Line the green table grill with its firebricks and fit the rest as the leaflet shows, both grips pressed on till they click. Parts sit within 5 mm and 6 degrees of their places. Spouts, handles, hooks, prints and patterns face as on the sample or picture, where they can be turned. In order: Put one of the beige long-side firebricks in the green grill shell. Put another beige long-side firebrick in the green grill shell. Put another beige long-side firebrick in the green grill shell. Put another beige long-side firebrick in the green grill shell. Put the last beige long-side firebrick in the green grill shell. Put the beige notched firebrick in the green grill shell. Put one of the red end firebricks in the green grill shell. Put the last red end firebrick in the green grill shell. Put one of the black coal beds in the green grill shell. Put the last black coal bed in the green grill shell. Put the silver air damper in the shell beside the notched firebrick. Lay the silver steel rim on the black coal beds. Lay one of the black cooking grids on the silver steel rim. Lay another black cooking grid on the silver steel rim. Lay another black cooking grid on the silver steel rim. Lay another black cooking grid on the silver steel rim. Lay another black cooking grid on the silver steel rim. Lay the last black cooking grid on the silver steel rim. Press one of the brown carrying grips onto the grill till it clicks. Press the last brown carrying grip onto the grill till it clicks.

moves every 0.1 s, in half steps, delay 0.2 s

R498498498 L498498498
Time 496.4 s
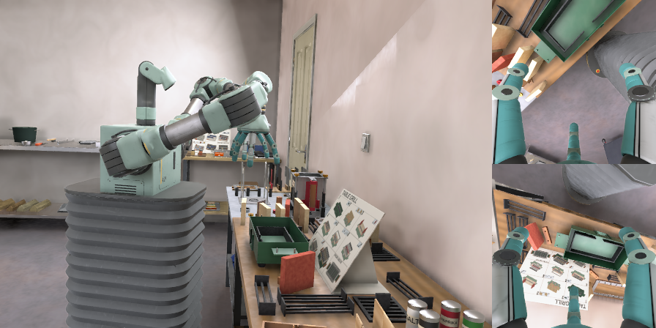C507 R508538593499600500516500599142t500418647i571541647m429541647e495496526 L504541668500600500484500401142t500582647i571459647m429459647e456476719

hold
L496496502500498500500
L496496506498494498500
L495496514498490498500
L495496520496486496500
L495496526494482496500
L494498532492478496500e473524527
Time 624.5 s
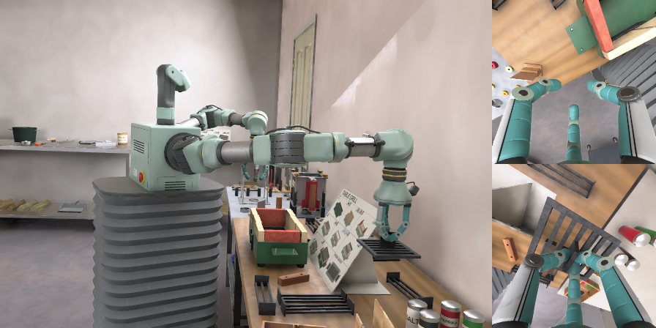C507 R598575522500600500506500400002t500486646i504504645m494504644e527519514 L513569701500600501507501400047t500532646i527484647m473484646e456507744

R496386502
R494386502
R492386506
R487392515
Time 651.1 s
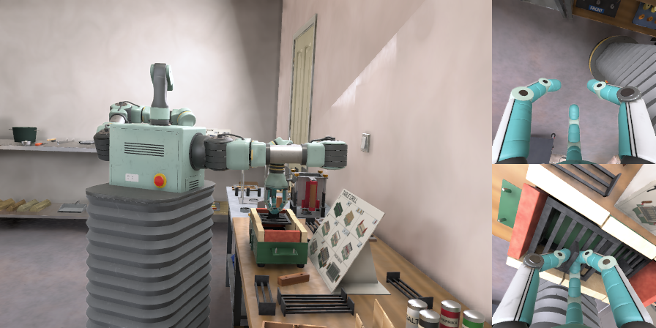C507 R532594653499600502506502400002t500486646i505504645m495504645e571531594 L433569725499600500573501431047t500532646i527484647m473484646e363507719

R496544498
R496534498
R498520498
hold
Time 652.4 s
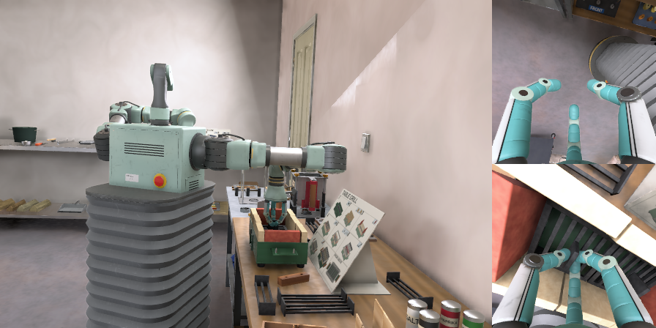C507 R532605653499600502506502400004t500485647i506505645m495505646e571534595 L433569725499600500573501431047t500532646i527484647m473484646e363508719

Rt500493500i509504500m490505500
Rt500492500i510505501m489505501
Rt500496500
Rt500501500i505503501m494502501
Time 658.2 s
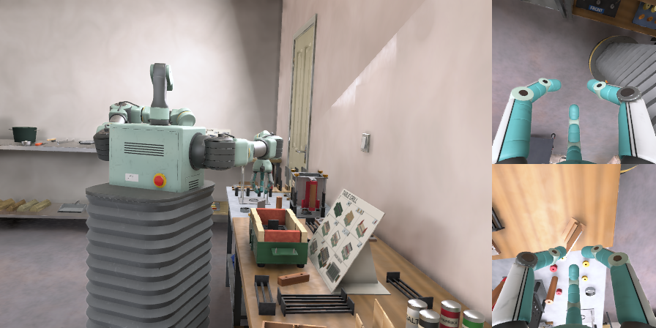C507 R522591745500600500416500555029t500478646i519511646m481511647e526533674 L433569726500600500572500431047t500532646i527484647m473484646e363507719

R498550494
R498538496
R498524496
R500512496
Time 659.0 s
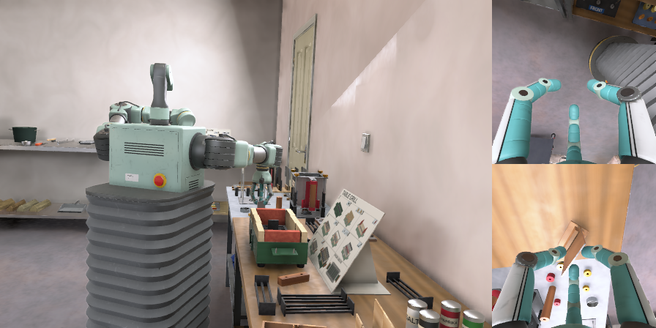C507 R522604745500600500416500555028t500478646i519511646m481511647e526541674 L433569726499600500572500431047t500532646i527484647m473484646e363507719

R498496496500500498500t500504500i496498500m505497500
Rt500504500i496498500
R498496496t500504500i496498500m505497500
Rt500504500i496497500m505497500
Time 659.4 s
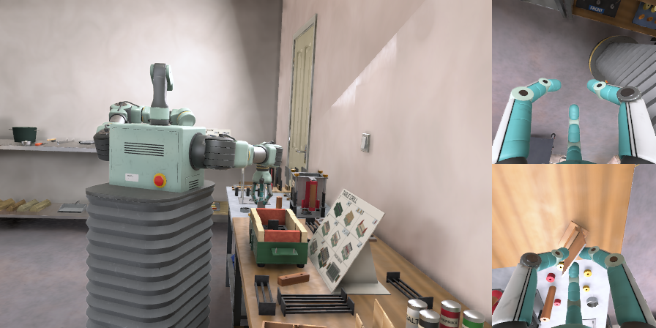C507 R522604745500600500416500555018t500483646i515509647m486508647e526541674 L433569726499600500573500431047t500532646i527484647m473484646e363507719

Rt500504500i496497500m505497500
Rt500504500i496497500m505497500
Rt500504501i495498500m505497500
Rt500499500i495498500m501499499
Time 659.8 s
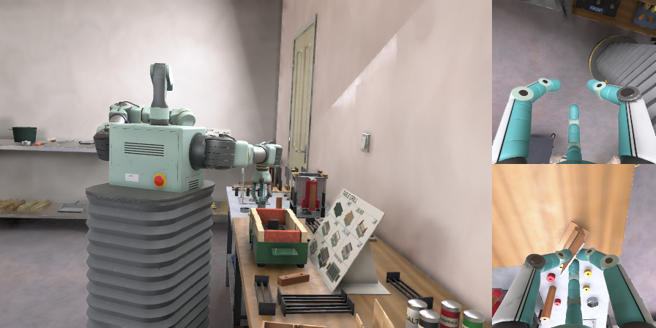C507 R522604745501600500416501555007t500488646i510506647m491505647e526541674 L433569726499600500573500431047t500532646i527484647m473484646e363507719

Rt500499500i495497500
Rt500510494i489493492m513492491
Rt500520489i479487482m525486482
R500496496t500526483i472484473m532482473
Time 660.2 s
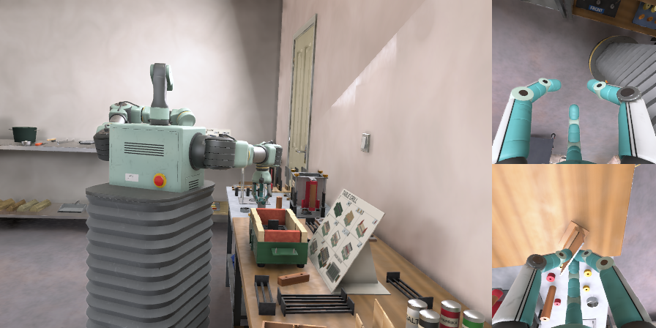C507 R522604745501600500416501555003t500488647i506504648m492504647e526541674 L433569726499600500573500431047t500532646i527484647m473484646e363507719

R500484496t500525484m530483474
R500472496i473484475
R500458496
R500452494
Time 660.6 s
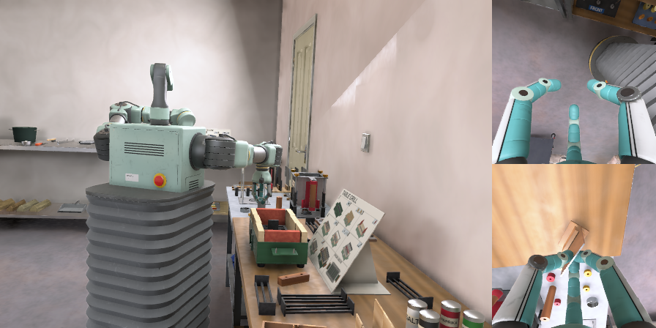C507 R522604745500600499416501555000t500491646i505503646m495503646e526541674 L433569726499600500572500431047t500532646i527484647m473484646e363507719

R500448494
R500452494
R500462496
hold
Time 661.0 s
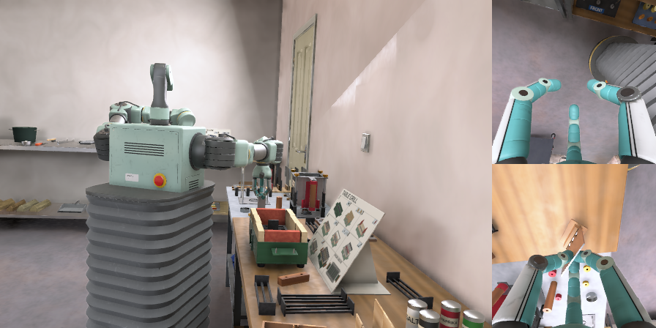C507 R522597745501600500416501554000t500491646i505503646m495503646e526537674 L433569726499600500572500431047t500532646i527484647m473484646e363507719

hold
R498494496
hold
hold
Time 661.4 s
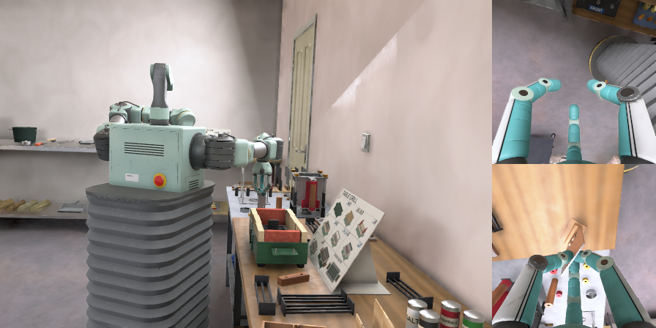C507 R522594745500600499416501555000t500491646i505503646m495503646e527534674 L433569726499600500573500431047t500532646i527484647m473484646e363507719

R480490493500502500500 L482496503500498500500
R457480490502504500500 L463494512500496500500
R423468486502508500500 L431492523500492500500
R395458481500510500500 L405492533500490500500
R371450476500514500500 L382490540500486498500
R359446475500514502500 L370490544500486498500
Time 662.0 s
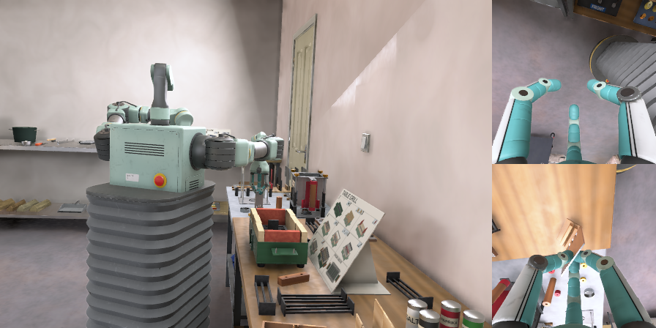C507 R518592744501600500417500556000t500491646i505503646m495503646e527534673 L428568727499600500574500432047t500532646i527484647m473484646e359507718

R353444475500516502500 L370488544500486500500
R353442475500516502500 L380490540500486500500
R355444475500516500500 L402490533
R354444473500516500500 L425492526500492500500
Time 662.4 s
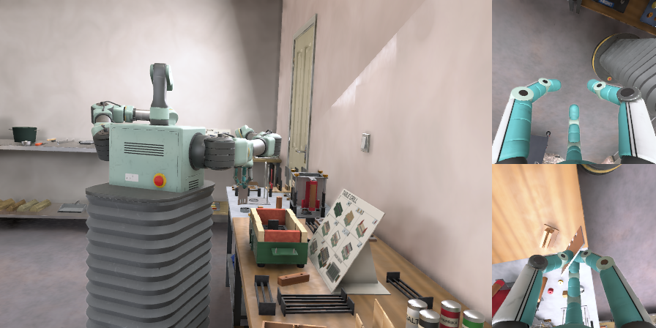C507 R497585741500600500421500562000t500491646i505503646m495503646e524530675 L410567734501600500578499438047t500532646i527484647m473484646e342508713

R354444473500514500500e417480532 L455494514
R355442475500514502500 L476496505500496502500
R361444475500514502500
R369448476500514502500
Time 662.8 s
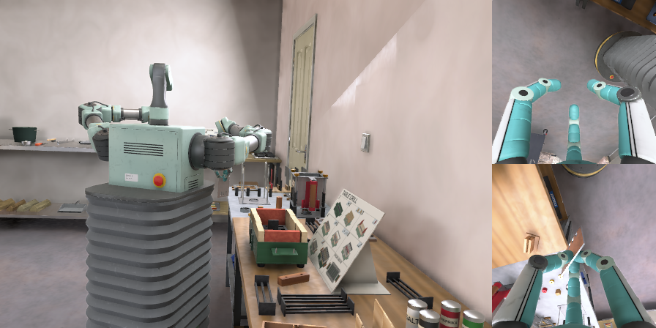C507 R474576738501600500427500568000t500491646i505503646m495503646e514526680 L396566739501600500581499442047t500532646i527484647m473484646e332509708

R391456479500512500500 L502496498
R415466484500510500500
R447478489
hold
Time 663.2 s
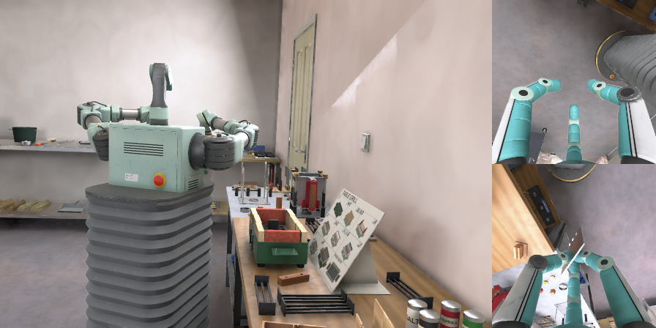C507 R453568735500600500432500574000t500491646i505503646m495503646e500522684 L395566740500600499582500443047t500532646i527484647m473484646e332509708

R494494494
hold
hold
hold
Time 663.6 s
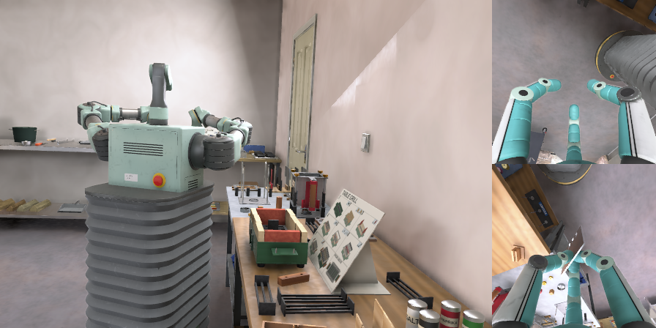C507 R446566734500600500434500575000t500491646i505503646m495503646e495521684 L395566740500600500582500443047t500532646i527484647m473484646e332509708

hold
hold
L502496496
R504496498 L504496494
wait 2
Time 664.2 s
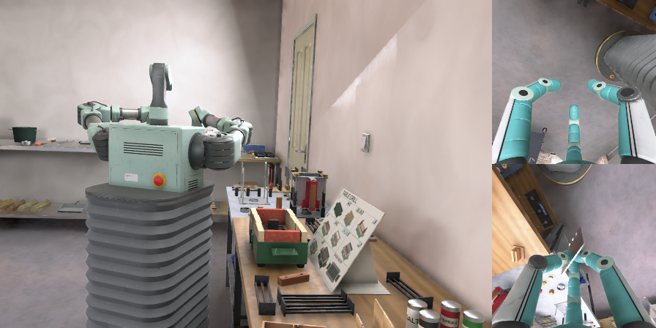C507 R446566734500600500434500575000t500491646i505503646m495503646e495521684 L395566740500600500582500443047t500532646i527484647m473484646e332509708

hold
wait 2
B500502496
B500505490
B500508484
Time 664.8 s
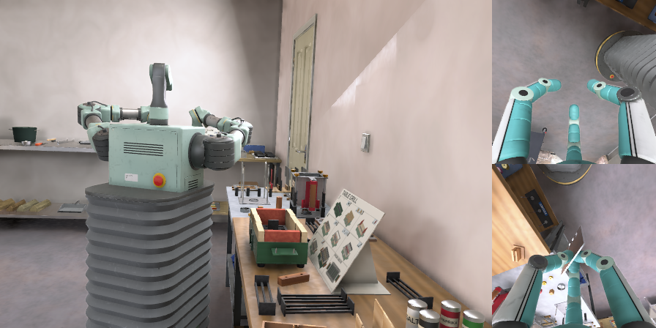C507 R447566734500600500434500575000t500491646i505503646m495503646e495520684 L395566739500600500582500443047t500532646i527484647m473484646e332509708

B501510480
R500498496 B501513475
B501515469
B501517464
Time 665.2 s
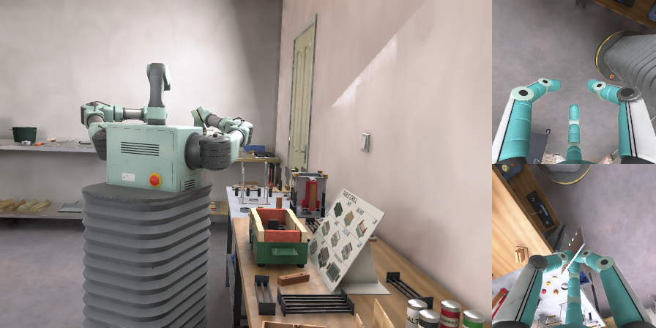C507 R450566734500600500438500578000t500491646i505503646m495503646e496520683 L399566742500600500579500439047t500532646i527484647m473484646e334509712

B502520460
B502522455
B502524450
B502526446
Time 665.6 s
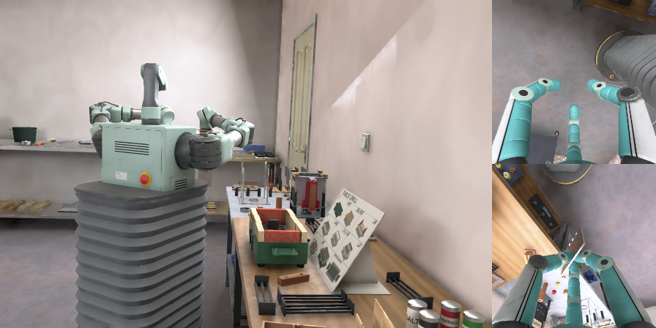C507 R457566734500600500447500585000t500491646i505503646m495503646e497521678 L407566747500600500572500431047t500532646i527484647m473484646e339509724

B503529442
B503531437
B504532433
B504534430
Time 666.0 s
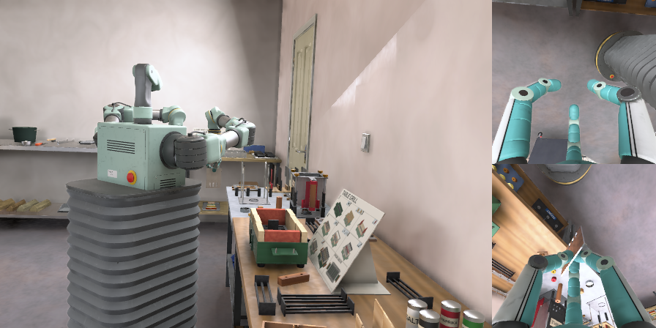C507 R467566732500600500461500592000t500491646i505503646m495503646e498521671 L420566754500600500560500420047t500532646i527484647m473484646e349509741

B504536427
B504537424
B504538421
B505539419
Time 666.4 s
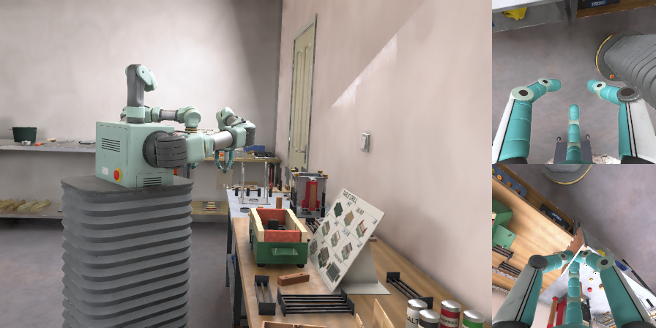C507 R480566728500600500481500598000t500491646i505503646m495503646e497521662 L438566759500600500542500409047t500532646i527484647m473484646e365509760

B505541417
B505542415
B505543413
B506543411
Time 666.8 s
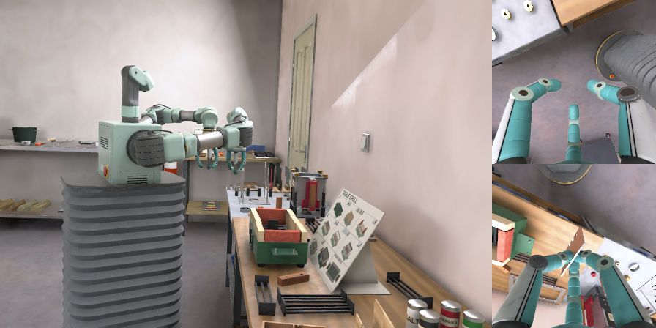C507 R493566720500600500504500600000t500491646i505503646m495503646e495521652 L459566759500600500520500402047t500532646i527484647m473484646e389509778

B506543410
B505544409
B505544409
B506544409
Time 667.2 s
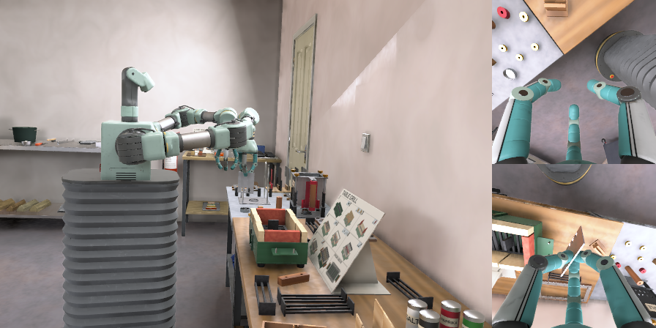C507 R504566708500600500530500596000t500491646i505503646m495503646e489521642 L482566755500600500494500400047t500532646i527484647m473484646e418509791

B506544410
B505544410
B505543411
B506543412
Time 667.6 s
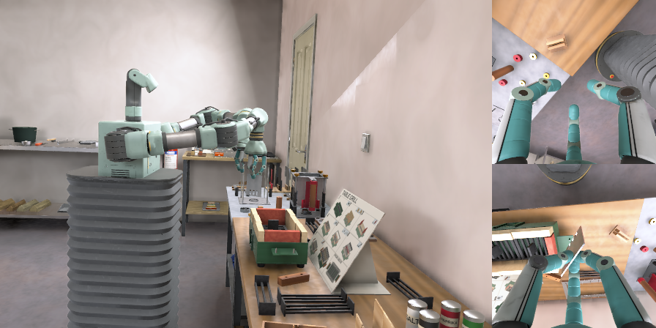C507 R513566693500600500553500585000t500491646i505503646m495503646e480521633 L503566744500600500468500405047t500532646i527484647m473484646e451509795

B506542414
B505541415
B504540417
B504539419
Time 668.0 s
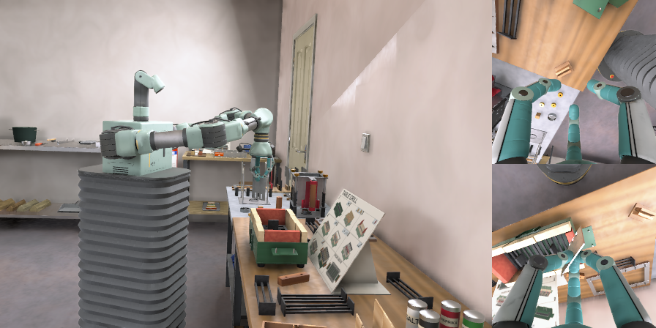C507 R517566677500600500573500568000t500491646i505503646m495503646e471521627 L521566729499600500446500416047t500532646i527484647m473484646e483509791

B504538422
B504537425
B504535429
B504533432
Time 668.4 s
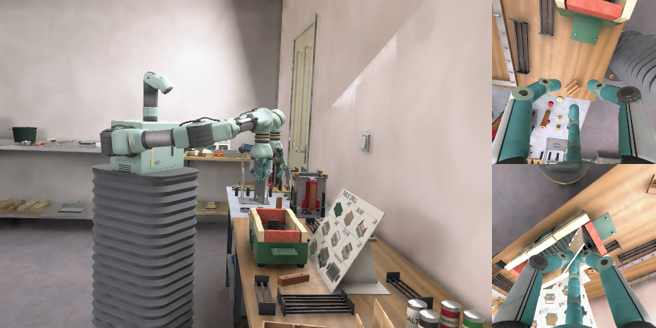C507 R517566662500600500587500550000t500491646i505503646m495503646e460521624 L532566711500600500428500431047t500532646i527484647m473484646e511509781

B504532435
B503530439
B503528443
B502525448
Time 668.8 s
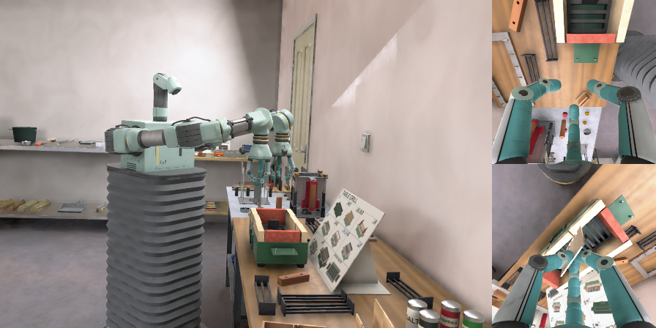C507 R515566649500600500595500532000t500491646i505503646m495503646e451521623 L539566695500600500416500446047t500532646i527484647m473484646e532509767

L496496500 B502523452
B501521457
B502519461
B501517466
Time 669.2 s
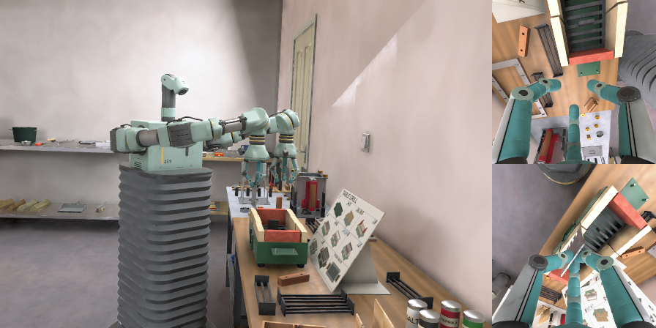C507 R511566641500600500598500517000t500491646i505503646m495503646e444521624 L542566682500600500409500459047t500532646i527484647m473484646e546509753

B501514471
B501512476
B501509482
B500506487
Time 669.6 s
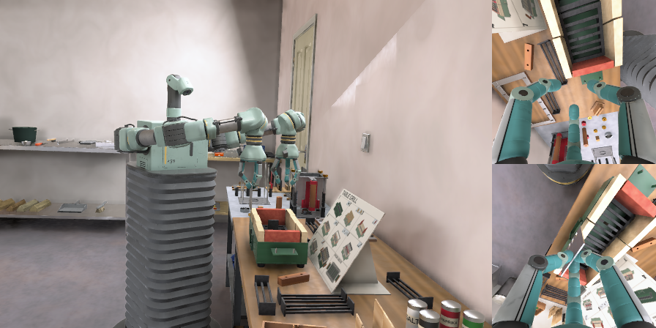C507 R508566635500600500600500508000t500491646i505503646m495503646e439521625 L543566673500600500405500468047t500532646i527484647m473484646e554509744

B500503492
hold
hold
hold
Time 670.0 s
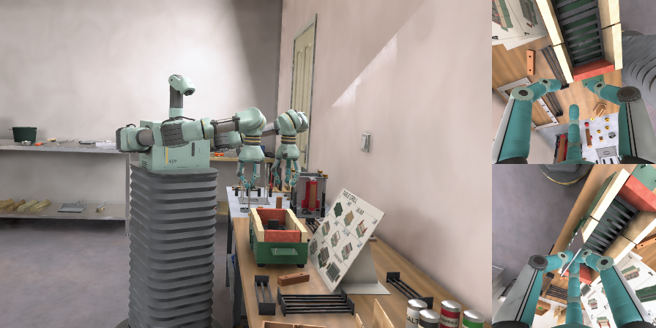C507 R507566633500600500600500505000t500491646i505503646m495503646e437521626 L543566670500600500404500472047t500532646i527484647m473484646e557509739

hold
R502514506 L487500521
R507532512498498500500 L476502539
R511560515498498502500 L459506568
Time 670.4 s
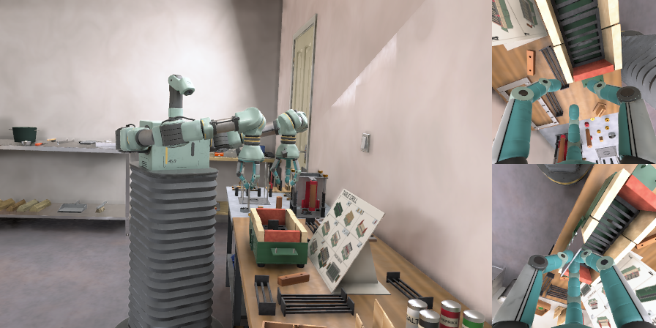C507 R507566633500600500600500505000t500491646i505503646m495503646e438521626 L543566670500600500404500472047t500532646i527484647m473484646e557509739

R513576515496496502500 L448508585
R509578512 L448510587
R504568508 L456508574
R500544504 L470504548
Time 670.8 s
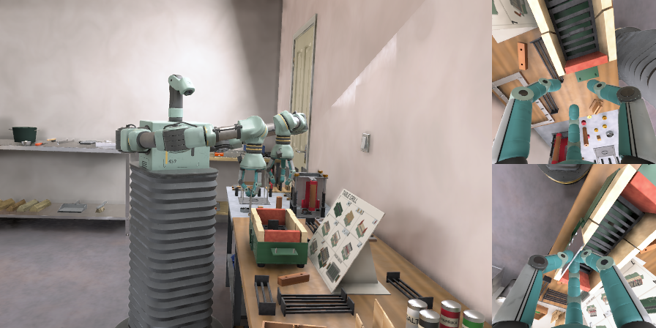C507 R508574635499600499600501506000t500491646i505503646m495503646e440525627 L539567678500600500404500471047t500532646i527484647m473484646e558510746

R498522502 L483500525500500500500
hold
hold
L496498502
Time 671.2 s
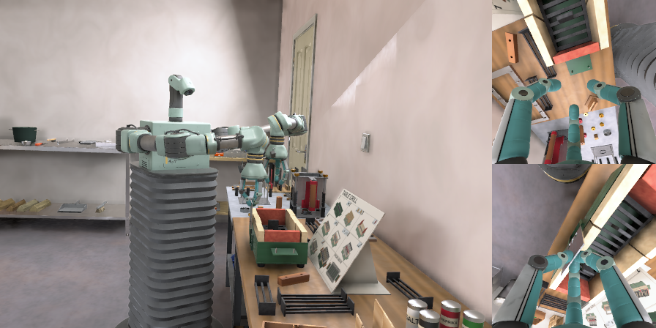C507 R509583636499600498600502506000t500491646i505503646m495503646e440531627 L533569687500600500404500472047t500532646i527484647m473484646e559512752

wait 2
R500502502
R504510502
R506514502
R508516502
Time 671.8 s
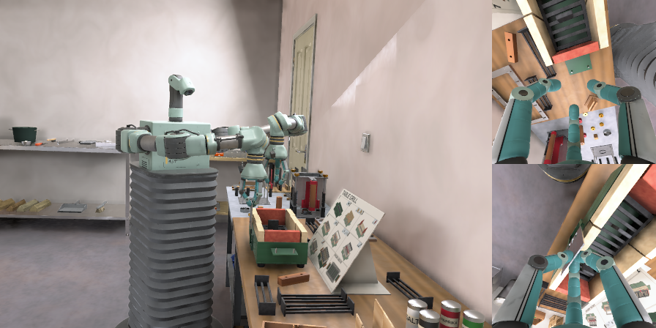C507 R509583636499600498600501506000t500491646i505503646m495503646e441532627 L533569688500600500404500471047t500532646i527484647m473484646e559513753

hold
R502504502500502498500
hold
hold
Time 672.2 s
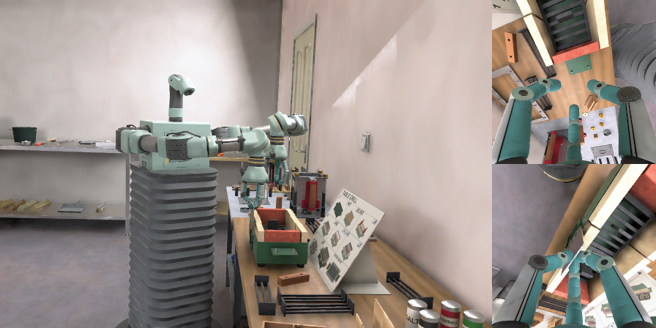C507 R511586636499600498600502506000t500491646i505503646m495503646e442533629 L533569688500600500404500472047t500532646i527484647m473484646e559513753

R496496500500500500500
hold
hold
R496504502
R496510502498500500500
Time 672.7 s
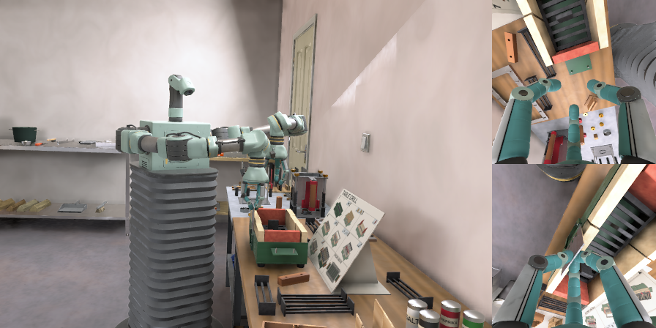C507 R511586636499600498600501506000t500491646i505503646m495503646e442534629 L533569688500600500404500472047t500532646i527484647m473484646e559513753

R496516502
R496518500
hold
hold
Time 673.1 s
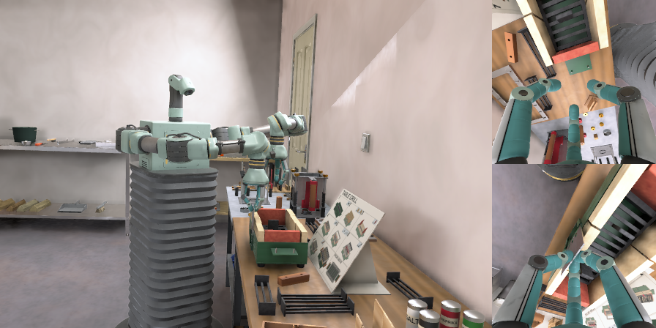C507 R511588636499600497600501506000t500491646i505503646m495503646e442535629 L533569688500600500404500472047t500532646i527484647m473484646e559513753

hold
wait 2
R496504502
R496512502
R494520502
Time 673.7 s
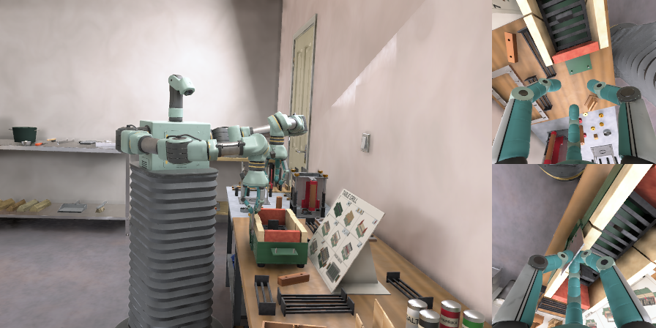C507 R511590636499600497600501506000t500491646i505503646m495503646e442536629 L533569688500600500404500472047t500532646i527484647m473484646e559513753

R496520500500500498500
R498514500
R504506502
R506500502
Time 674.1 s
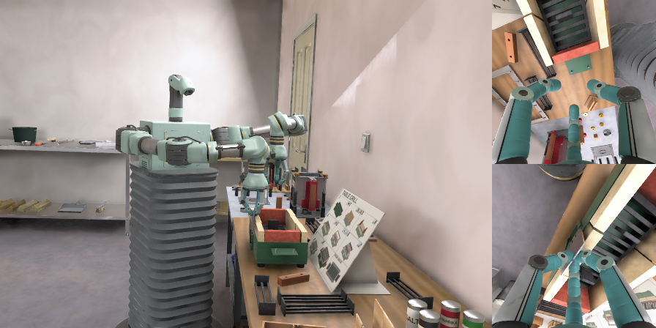C507 R511592636499600497600501506000t500491646i505503646m495503646e442538629 L533569688500600500404500472047t500532646i527484647m473484646e559513753

R510498502
R508496502
R508496502t500518489i478488482m523487482
R510496502t500507497i492496495m508495495
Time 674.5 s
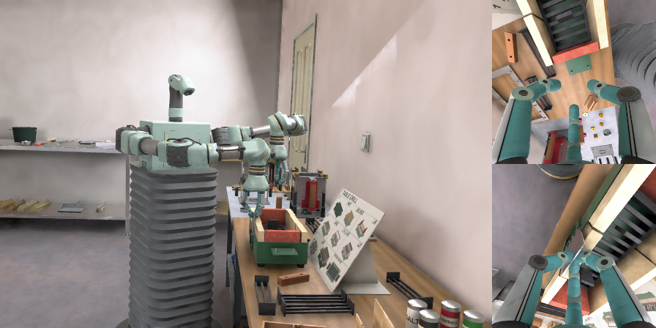C507 R512594636499600497600501506000t500491646i505503646m495503646e442539629 L533569688500600500404500472047t500532646i527484647m473484646e559513753

R512496503t500500499i500501500m499501500
R512498503t500499499i502502500m498502500
R512500503t500503499i499501500m500501500
R510500502t500504498i500501500m500501500
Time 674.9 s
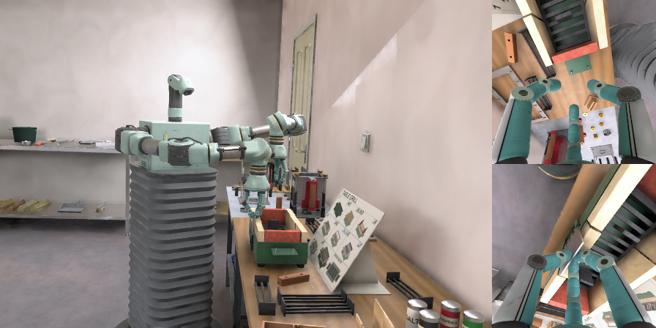C507 R513593636499600498600501505000t500488647i506502646m495502646e444538631 L533569688500600500404500472047t500532646i527484647m473484646e559513753

R508498502t500502498i504503500m496503500
R508498502t500499496i509506500m491506500
R510498504t500504496i505504500m495504500
R510498504t500499497i509506501m491506501
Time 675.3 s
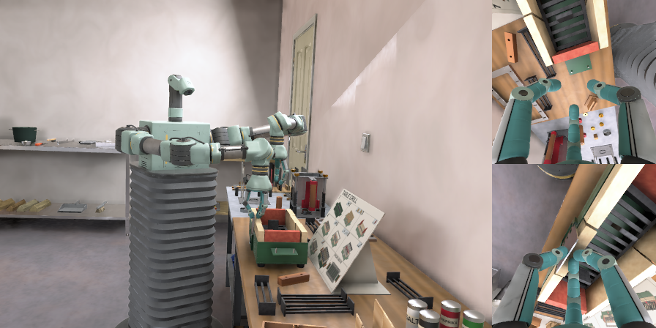C507 R515593636499600497600501506009t500480649i508504646m492504646e445538632 L533569688500600500404500471047t500532646i527484647m473484646e559513753

R508496504t500501497i508505501
R508496504t500499496i512507501m492504500
R508496504t500500497i512507501m494503500
R508496504t500499498i513507501m494503500
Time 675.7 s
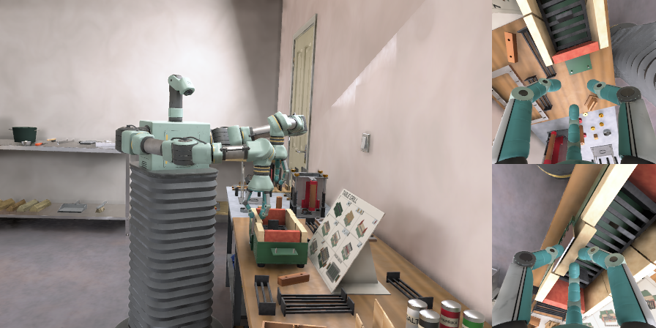C507 R516594636499600497600501506025t500473647i514508646m485509646e446538634 L533569688500600500404500471047t500532646i527484647m473484646e559513753

R506496502t500497498i508505500m494504500
R506496502t500499499i502501500m495503500
R506496502t500497499i501501500m494503500
R504500502t500498500
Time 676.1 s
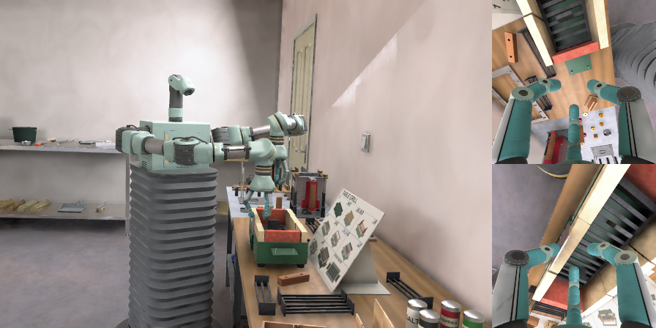C507 R518594636499600497600501506047t500466645i529516647m476514646e448538635 L533569688500600500404500472047t500532646i527484647m473484646e559513753

R500504502
R498512502
R494518502t500503500
R494526500t500503501
